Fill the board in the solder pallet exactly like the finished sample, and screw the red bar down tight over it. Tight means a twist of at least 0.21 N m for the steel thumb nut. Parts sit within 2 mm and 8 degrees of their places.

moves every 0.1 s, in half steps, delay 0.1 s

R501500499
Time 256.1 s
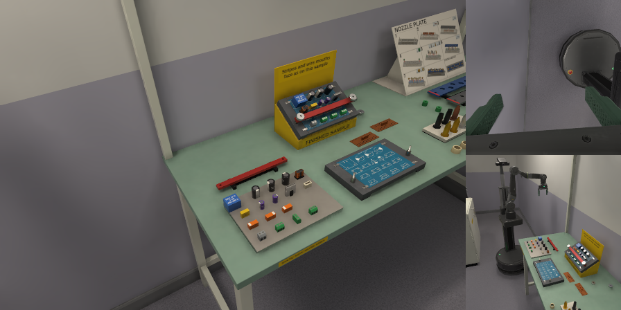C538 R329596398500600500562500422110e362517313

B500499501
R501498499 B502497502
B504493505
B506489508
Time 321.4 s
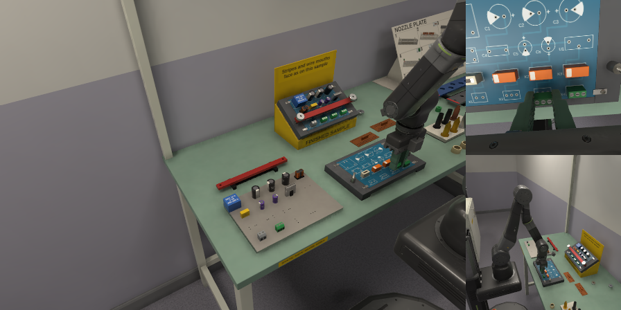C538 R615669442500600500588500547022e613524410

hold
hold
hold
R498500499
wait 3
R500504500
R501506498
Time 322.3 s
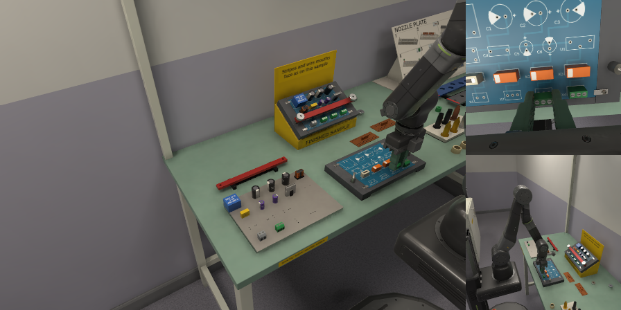C538 R615669442500600500588500547022e613524410

R501508498
R501508498
hold
hold
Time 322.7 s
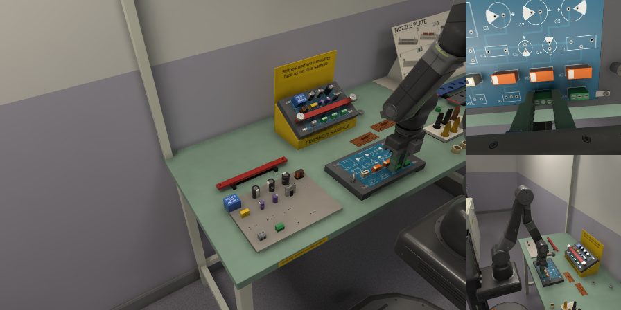C538 R615671441500600500588500547022e612525412

hold
R500502500
R500506500500500500510
R500506500500500500505
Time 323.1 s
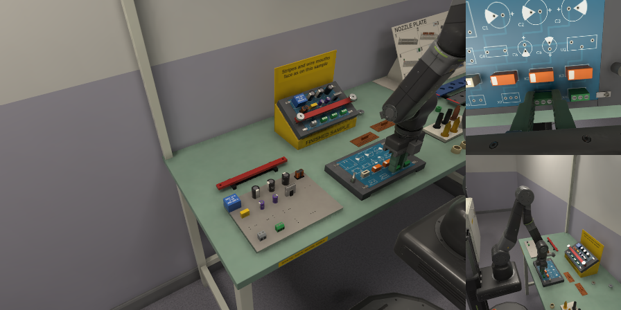C538 R615672442500600500588500547022e612525413

hold
hold
hold
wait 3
R501466498
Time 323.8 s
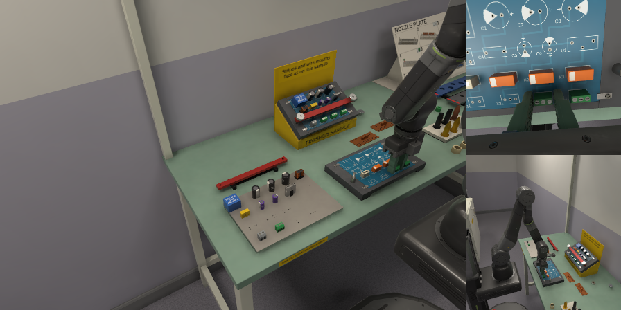C538 R615672442500600500588500547027e611526414

R495436497
R474438482
R445460467498500499510
R421480456
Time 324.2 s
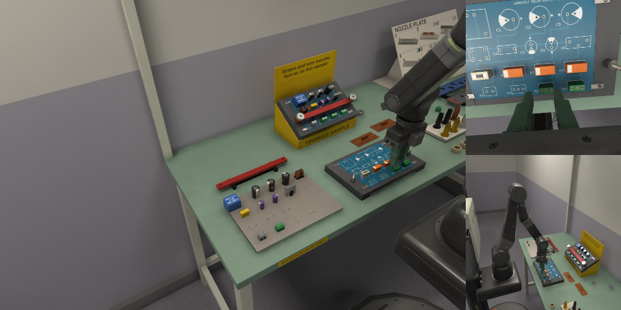C538 R613663440500600501588500547027e616520401

R408492450
R403498446
R402500448
R402502448
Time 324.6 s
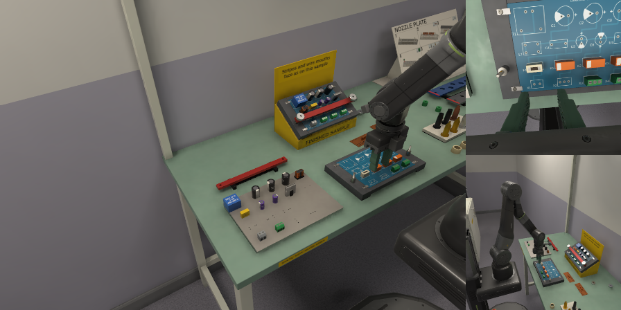C538 R594660431501600500588499547037e611519392

R402502448
R403500446
R403500446
R403502446
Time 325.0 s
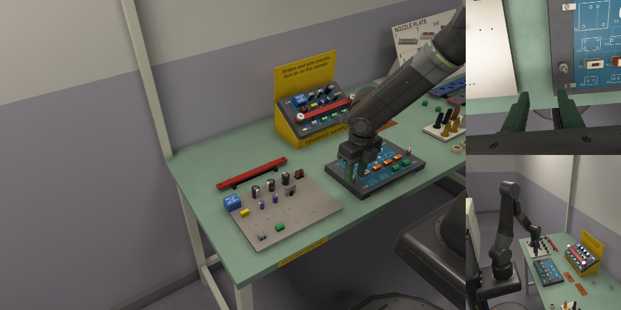C538 R573660420501600500588499547037e603520387

R402502448
R402504448
R402506448
R402508448
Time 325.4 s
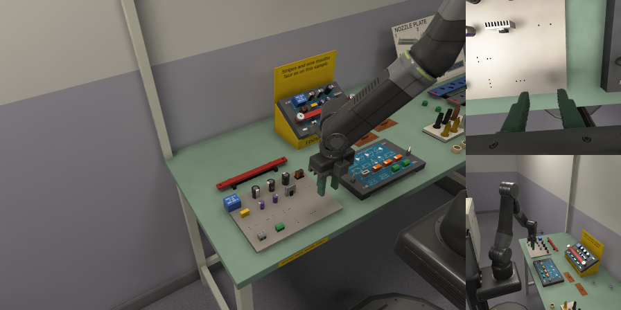C538 R552660409501600500588499547037e593523382

R405510448
R407516449
R410522451
R431534463
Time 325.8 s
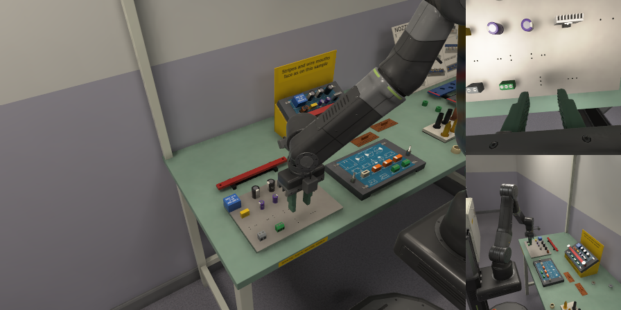C538 R531663398501600500588499547037e580529377

R455540477
R481526489
R495508497
hold
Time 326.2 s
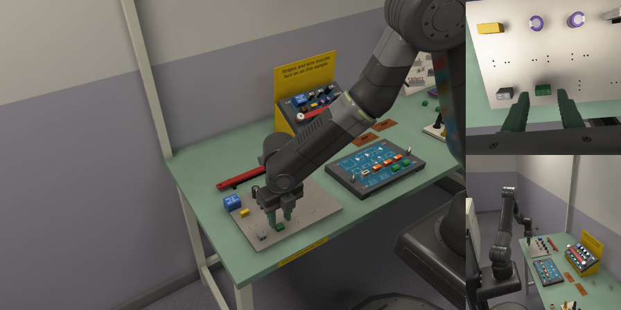C538 R519670392501600500588499547037e570535374

hold
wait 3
R504498501
hold
hold
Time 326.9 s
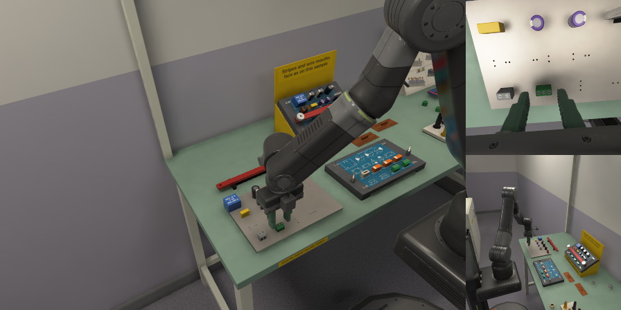C538 R520670392500600500588500547037e570535374

hold
R500514500
R500528500
R503530499
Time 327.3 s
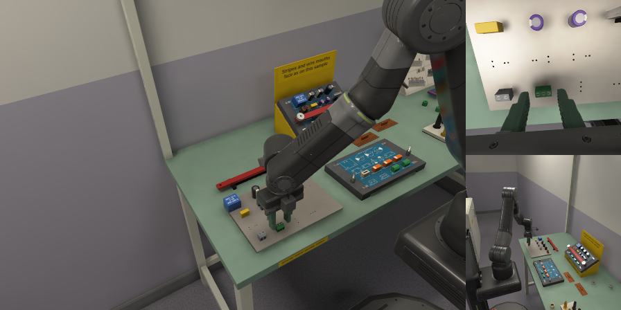C538 R520672392500600500588500547037e569536374

R503520499
R503510499
hold
hold
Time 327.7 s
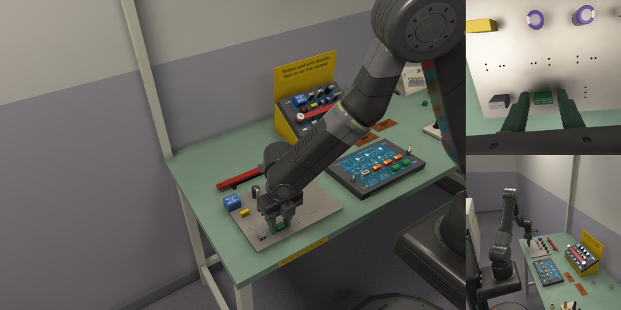C538 R520676392500600500588500547037e566538375

R502498501502500501463
hold
hold
hold
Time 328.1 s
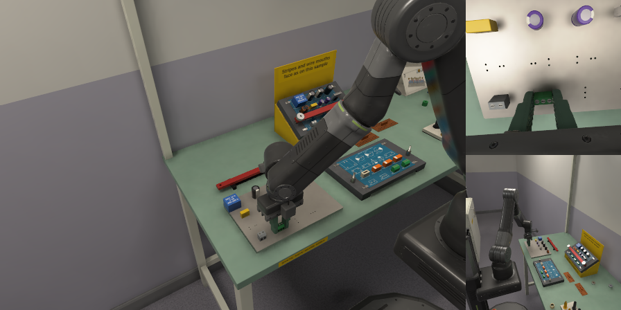C538 R520676392500600500588500547022e566538374

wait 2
R503488499
R506476502
R527458514
R552448526
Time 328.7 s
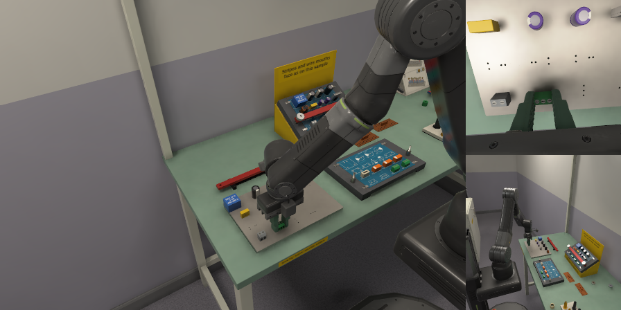C538 R520673392500600500588500547022e568537374

R577454540
R591468547
R598480552
R598488552
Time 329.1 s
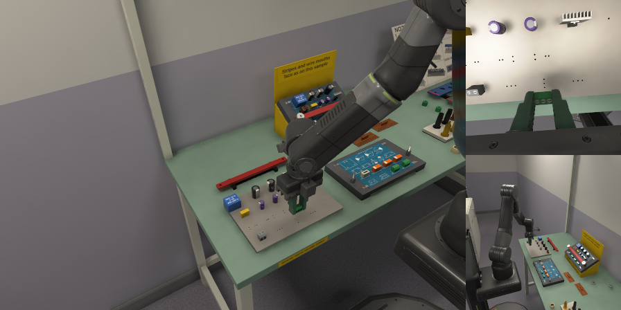C538 R535664400499600500588501547022e581528378

R598494552
R599496553
R600496551
R601498551
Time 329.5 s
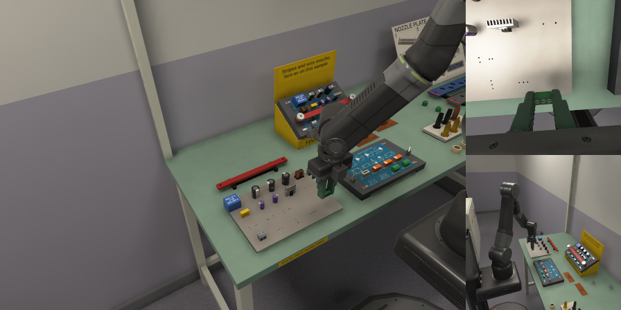C538 R556663411499600500588501547022e593523384

R599500553
R599502553
R599504553
R599506553
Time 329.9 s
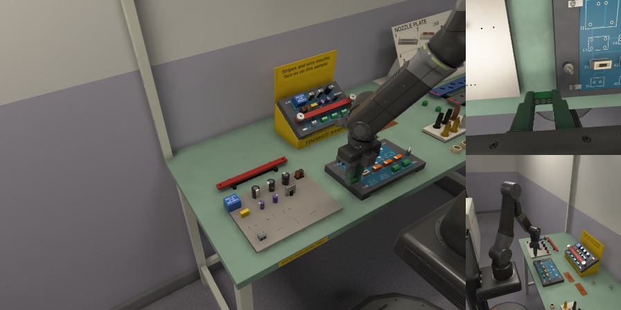C538 R577662422499600500588501547022e602521389

R598508552
R594514550
R576526542
R550534529
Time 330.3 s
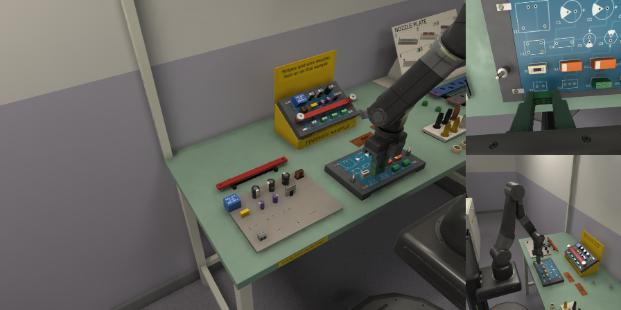C538 R598665432499600500588501547022e609521398

R526524515
hold
hold
hold
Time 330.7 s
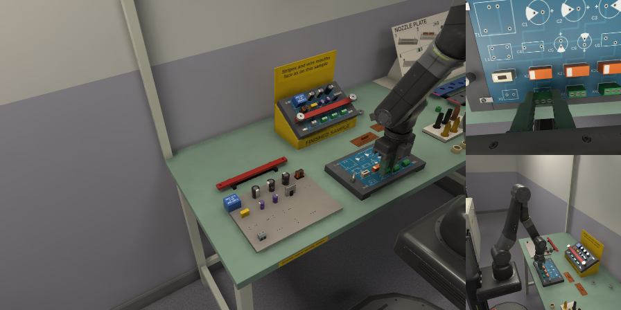C538 R605669436500600500588500547022e608523405

hold
hold
R498500499
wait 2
R500500500
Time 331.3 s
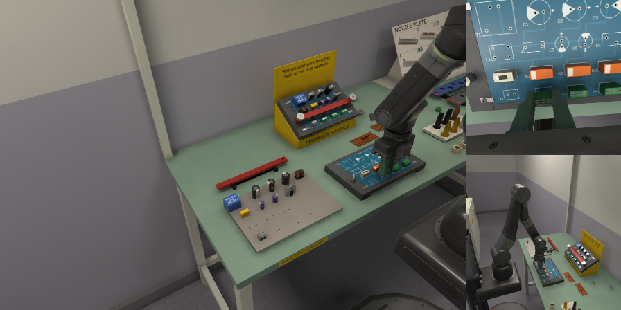C538 R605669436500600500588500547022e608523405

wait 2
R501504498
R501508498
R501508498
R501506498
